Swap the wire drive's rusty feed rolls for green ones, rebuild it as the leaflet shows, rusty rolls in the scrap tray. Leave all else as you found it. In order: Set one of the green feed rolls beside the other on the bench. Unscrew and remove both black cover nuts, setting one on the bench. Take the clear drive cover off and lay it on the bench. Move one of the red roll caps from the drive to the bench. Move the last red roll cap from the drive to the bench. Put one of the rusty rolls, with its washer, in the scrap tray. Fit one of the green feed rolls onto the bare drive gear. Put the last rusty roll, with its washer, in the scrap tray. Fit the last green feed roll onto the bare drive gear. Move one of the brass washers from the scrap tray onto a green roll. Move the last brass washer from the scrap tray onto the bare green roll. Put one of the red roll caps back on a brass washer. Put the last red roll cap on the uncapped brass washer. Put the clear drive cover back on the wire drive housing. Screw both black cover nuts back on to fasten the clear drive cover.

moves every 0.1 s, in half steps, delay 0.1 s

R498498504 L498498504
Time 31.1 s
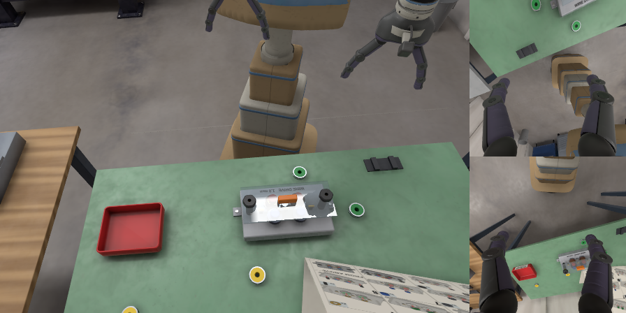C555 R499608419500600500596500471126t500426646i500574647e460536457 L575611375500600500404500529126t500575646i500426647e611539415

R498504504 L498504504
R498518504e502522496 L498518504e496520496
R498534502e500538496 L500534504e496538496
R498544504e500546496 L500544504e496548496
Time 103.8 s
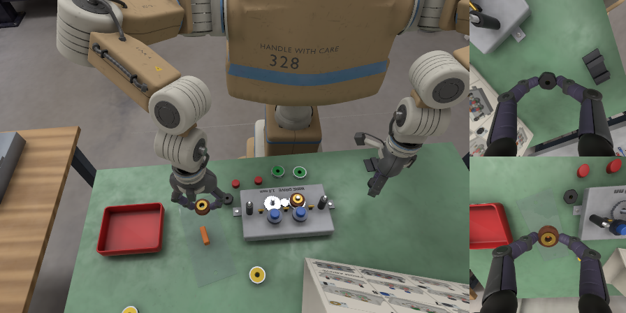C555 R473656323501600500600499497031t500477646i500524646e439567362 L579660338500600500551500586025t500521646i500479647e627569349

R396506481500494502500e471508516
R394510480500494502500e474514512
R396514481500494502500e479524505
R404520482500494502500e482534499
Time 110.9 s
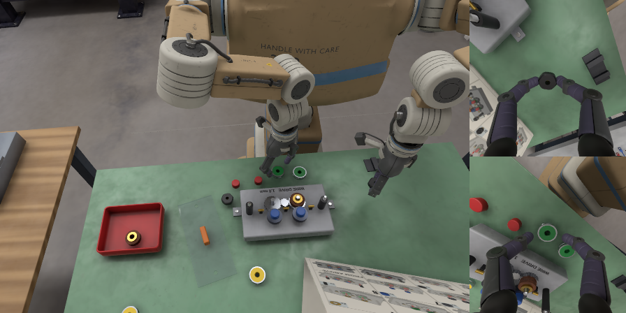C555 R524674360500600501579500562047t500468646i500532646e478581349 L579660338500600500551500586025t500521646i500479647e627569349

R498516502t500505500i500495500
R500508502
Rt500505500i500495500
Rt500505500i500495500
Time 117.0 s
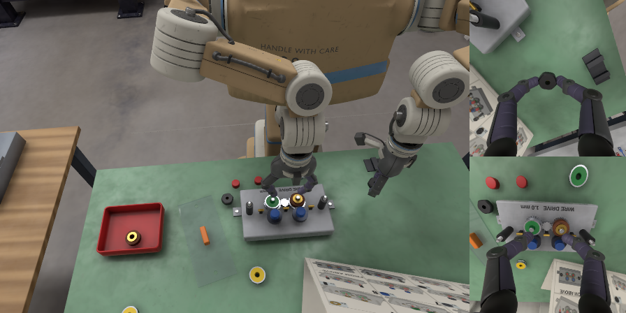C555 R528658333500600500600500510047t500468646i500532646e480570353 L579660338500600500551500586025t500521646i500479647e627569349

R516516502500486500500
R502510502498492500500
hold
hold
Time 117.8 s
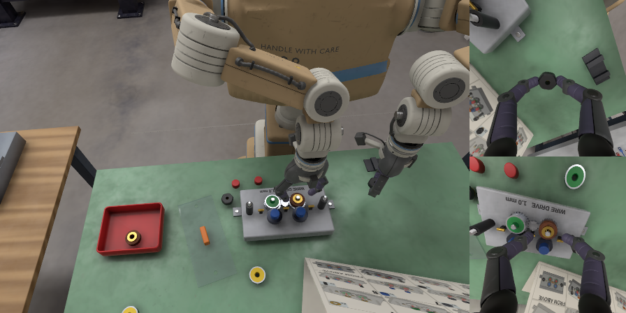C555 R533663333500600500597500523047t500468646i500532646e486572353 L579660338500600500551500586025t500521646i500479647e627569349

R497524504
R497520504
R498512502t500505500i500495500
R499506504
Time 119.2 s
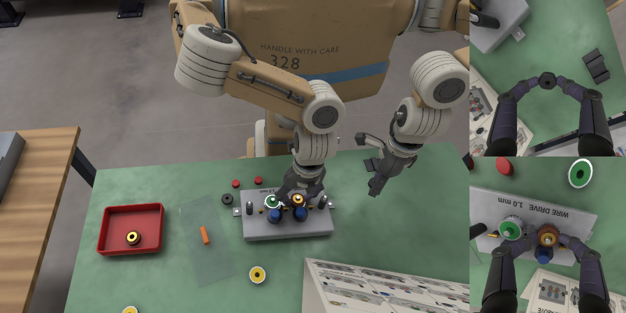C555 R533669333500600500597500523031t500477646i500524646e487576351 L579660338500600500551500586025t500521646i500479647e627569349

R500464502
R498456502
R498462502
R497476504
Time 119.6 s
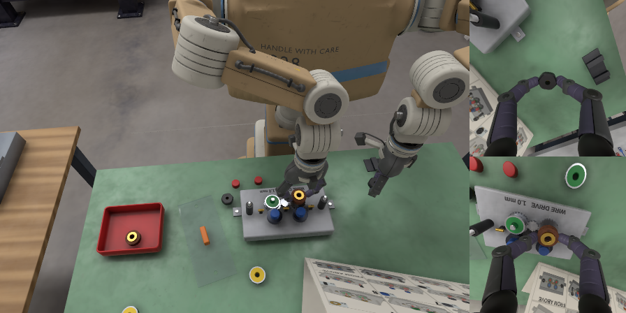C555 R533662333500600500597500523030t500476646i500524646e486572352 L579660338500600500551500586025t500521646i500479647e627569349

R498486502
hold
hold
R499498504
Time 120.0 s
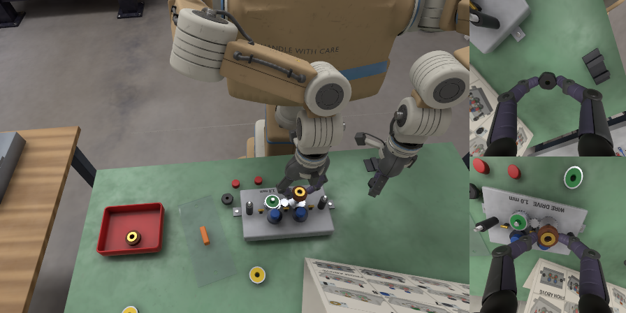C555 R533659333500600500597500523030t500477646i500524646e486570353 L579660338500600500551500586025t500521646i500479647e627569349

R497496504
R490488503
R474478500500502498500
R444474498500504498500
R414478495500504500500e425480501
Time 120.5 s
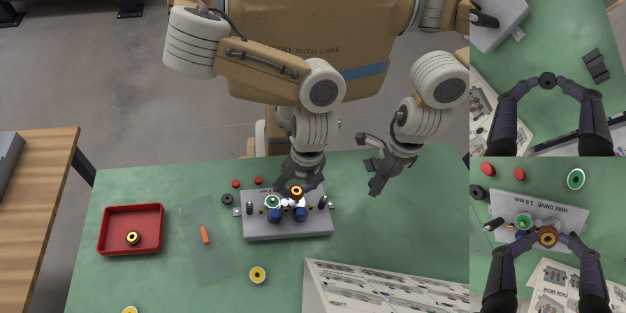C555 R529657333500600500598500522030t500477646i500524646e483569353 L579660338500600500551500586025t500521646i500479647e627569349

R394486495502504500500e412482505
R389492496502504500500
R387496496500504502500
R390496494500506502500
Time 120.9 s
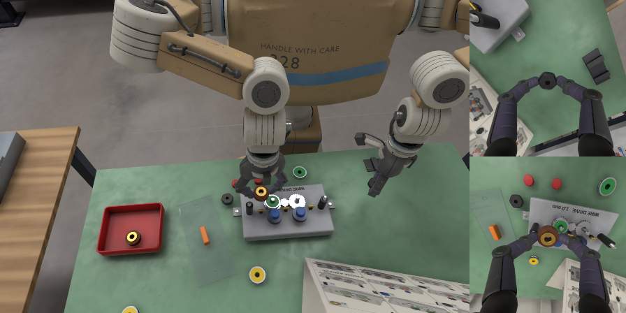C555 R507654331501600500598499519030t500477646i500524646e464566354 L579660338500600500551500586025t500521646i500479647e627569349

R390498494
R390498494500504500500
R388500494500506500500e431502532
R390502494
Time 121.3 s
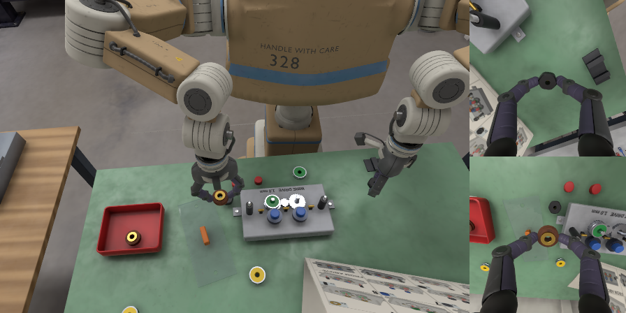C555 R483655329501600500599499515030t500477646i500524646e444566360 L579660338500600500551500586025t500521646i500479647e627569349

R392502494500504502500
R390504494500506502500
R392506492500506502500
R392510494500504502500
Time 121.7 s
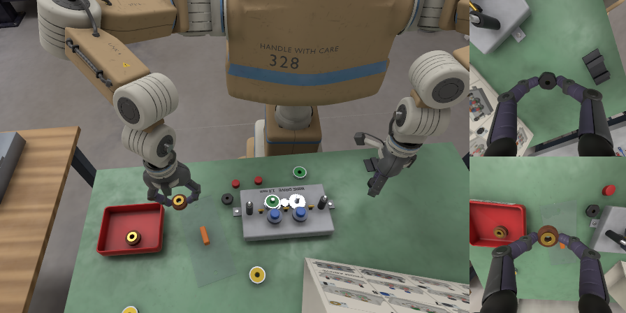C555 R459656327501600500599499511030t500477646i500524646e430568368 L579660338500600500551500586025t500521646i500479647e627569349

R394516495500504502500e471514522
R396522495500506502500
R416526496
R438530497500504502500
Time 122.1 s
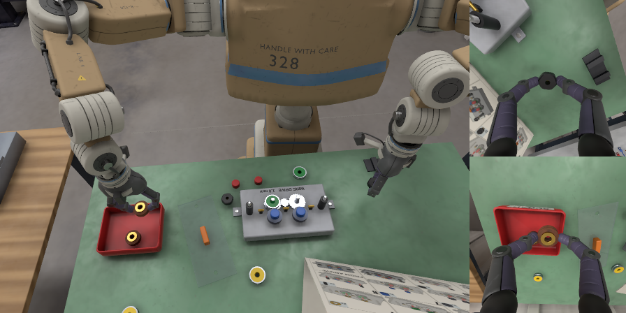C555 R436661326501600501600499508030t500477646i500524646e422572374 L579660338500600500551500586025t500521646i500479647e627569349

R464528497
R486520500
R498508502
hold
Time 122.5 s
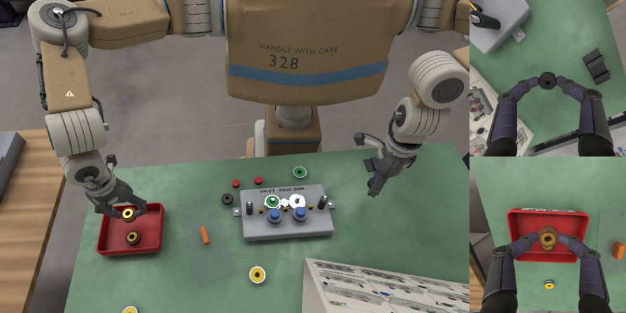C555 R429667325501600501600499507030t500477646i500524646e420576374 L579660338500600500551500586025t500521646i500479647e627569349

hold
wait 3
R506496503
hold
hold
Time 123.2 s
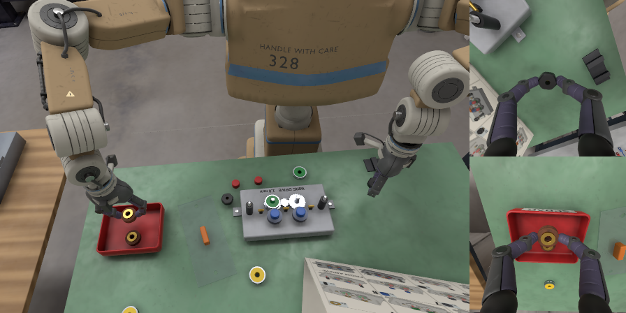C555 R429667325500600501600500507030t500477646i500524646e420576374 L579660338500600500551500586025t500521646i500479647e627569349

R504496503
hold
hold
R502508502
R501522504e499524492
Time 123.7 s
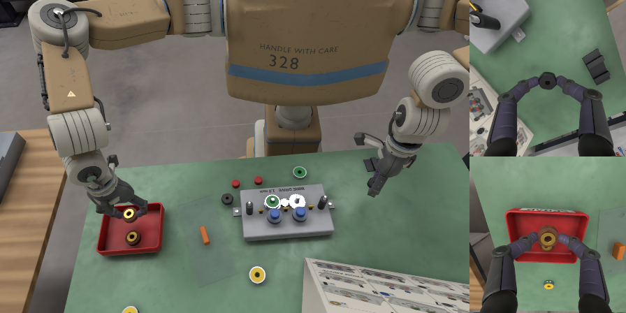C555 R429667325500600501600500507030t500477646i500524646e420576374 L579660338500600500551500586025t500521646i500479647e627569349

R501534504e495534493
R501538504
R502528502
R502518502
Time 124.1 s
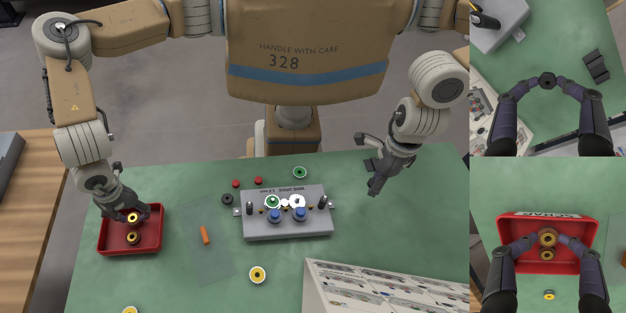C555 R429675325500600501600500507030t500477646i500524646e419582373 L579660338500600500551500586025t500521646i500479647e627569349

hold
R502498502
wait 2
Rt500509497i500487496
R504498503t500503499i500495499
Rt500499500i500501500
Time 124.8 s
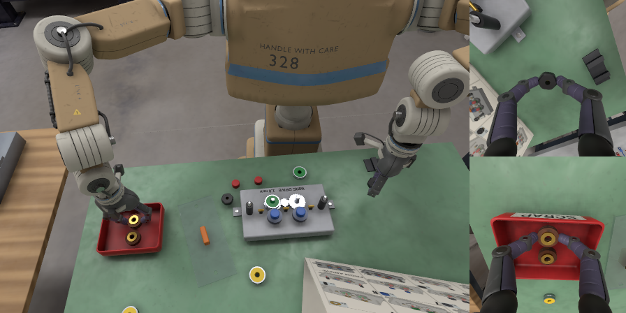C555 R429677325500600501600500507031t500477646i500524646e419583373 L579660338500600500551500586025t500521646i500479647e627569349

R502494502t500497500i500503500
R502484502t500495500i500505500
R504470503t500492500i500507500
R513458506t500494500i500505500
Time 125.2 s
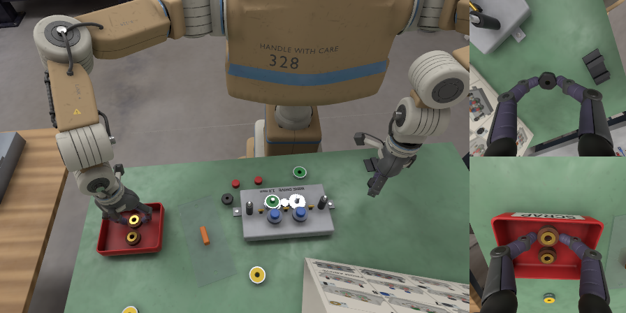C555 R429676325500600501600500507037t500473646i500527646e419583373 L579660338500600500551500586025t500521646i500479647e627569349

R527454510t500497500
R556462520500498502500
R585472529500496500500
R598482533500496500500
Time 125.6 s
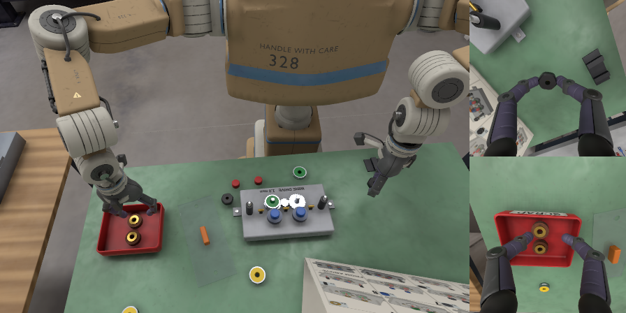C555 R435668327500600500600500507047t500468646i500531646e419579375 L579660338500600500551500586025t500521646i500479647e627569349

R602490533502496500500
R606496534502494498500
R608498534500494498500e544484464
R608498534500496498500e552478461
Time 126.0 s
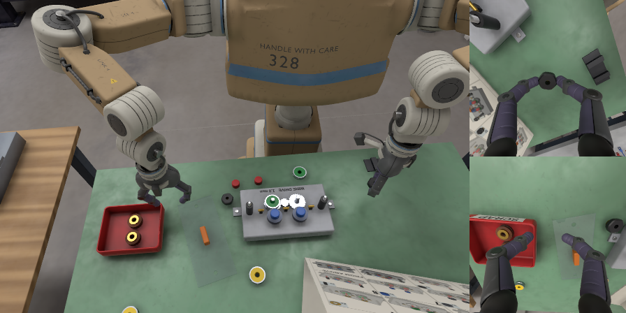C555 R456666334499600500599501511047t500468646i500532646e423577370 L579660338500600500551500586025t500521646i500479647e627569349

R606496536502496498500e559484458
R606498536502496498500e565490457
R606500534500496498500
R604500533500494498500
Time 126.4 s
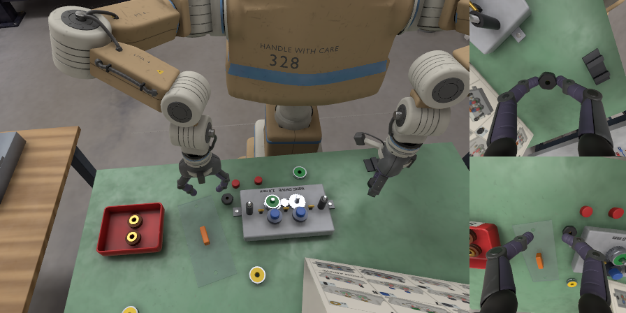C555 R479666341500600500599500514047t500468646i500532646e436573362 L579660338500600500551500586025t500521646i500479647e627569349

R604500533
R602502533500496500500
R604502533500494500500
R604504533
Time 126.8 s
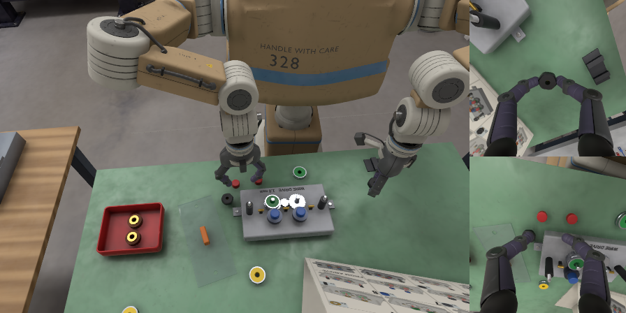C555 R501667347499600500598501517047t500468646i500532646e454573353 L579660338500600500551500586025t500521646i500479647e627569349

R604504533500496498500e601504488
R598508533500496498500
R596510532500494498500
R583514528
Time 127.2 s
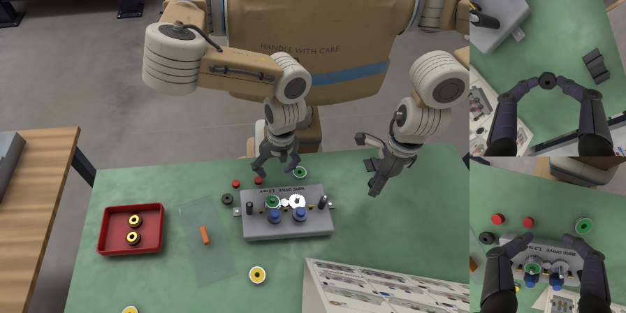C555 R523669354499600500598501520047t500468646i500532646e476575350 L579660338500600500551500586025t500521646i500479647e627569349

R567516524498496498500
R540516516
R519514509
R506506503
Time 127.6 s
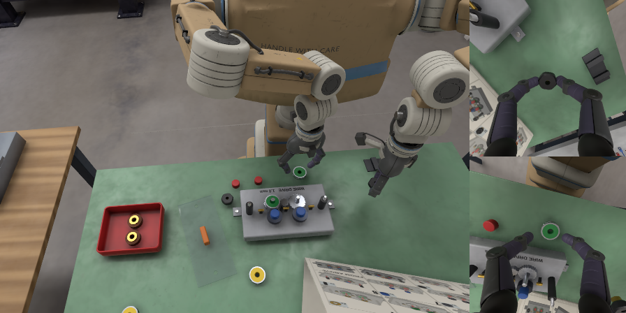C555 R538672359499600500597501523047t500468646i500532646e491579352 L579660338500600500551500586025t500521646i500479647e627569349

hold
hold
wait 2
R495498503
R493500503
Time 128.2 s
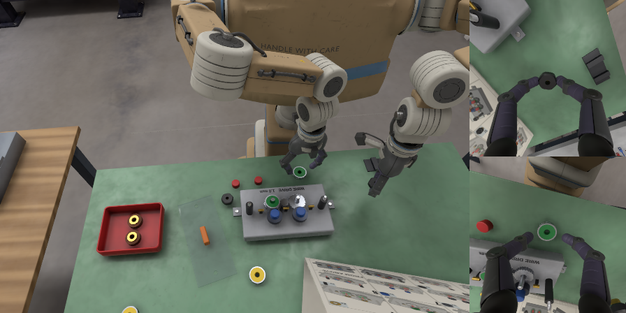C555 R539673359500600500597500523047t500468646i500532646e492579352 L579660338500600500551500586025t500521646i500479647e627569349

hold
Lt500484494i500523491
hold
hold
R500508502
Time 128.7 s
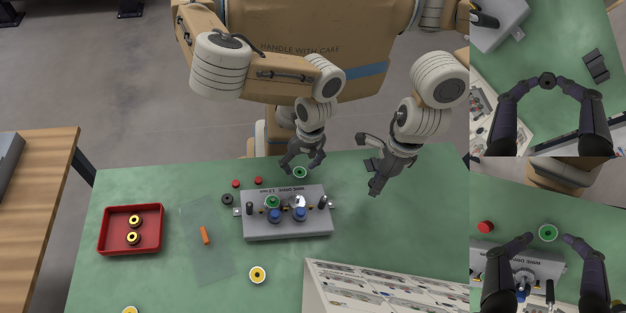C555 R539674359500600500597500523047t500468646i500532646e492580351 L579660338500600500551500586025t500521646i500479647e627569349

R500518502
R500520502
R498514502500500500500t500505500i500495500
R498508502
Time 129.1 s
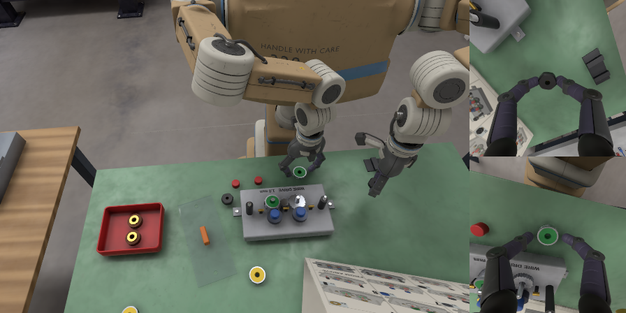C555 R539678359500600500597500523047t500468646i500532646e492582351 L579660338500600500551500586025t500521646i500479647e627569349

Rt500505500
Rt500505500i500495500
Rt500505500i500495500
Rt500505500i500495500
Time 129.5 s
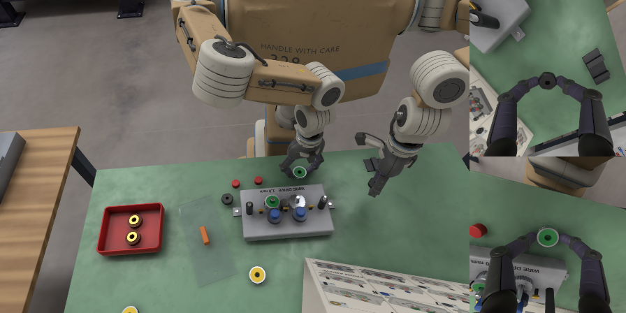C555 R539678359500600500597500523035t500474646i500526646e493583351 L579660338500600500551500586025t500521646i500479647e627569349

Rt500502499i500498499
Rt500505498i500491498
Rt500509497i500485496
R497494504t500511497i500483495
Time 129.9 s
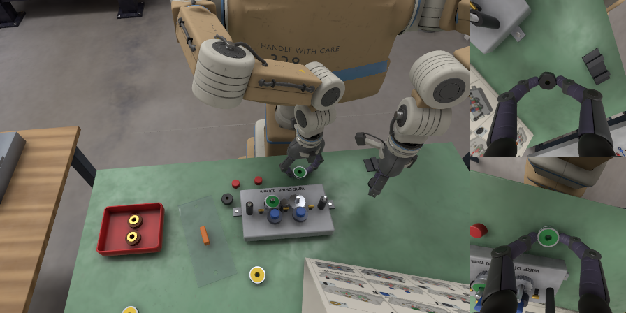C555 R539678359500600500597500523033t500476646i500525646e492583351 L579660338500600500551500586025t500521646i500479647e627569349

R497480504t500511497
R500466502t500512497i500484495
R500462502
R498468502
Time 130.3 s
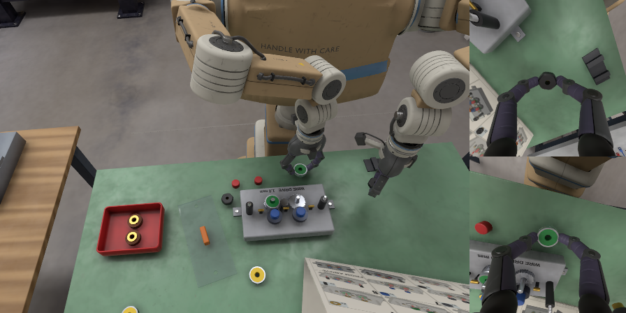C555 R539674359500600500597500523031t500476646i500524646e492581351 L579660338500600500551500586025t500521646i500479647e627569349

R498480502
hold
hold
hold
R500482502e497484504
